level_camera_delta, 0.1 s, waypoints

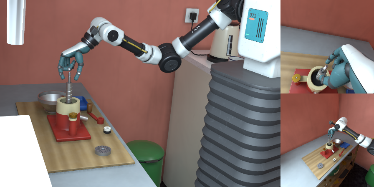R -225 492 1532, 0 94 -34, -100 0 -1, 20, tips 15 23 124, 15 72 125, 6 43 75, -10 40 66, -21 39 59. Base. Camera 714, 3 33 94, 100 -8 0

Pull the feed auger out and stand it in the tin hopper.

R499505500501500500501t500500500i500500500m500500500r500500500l500500499 B500500500
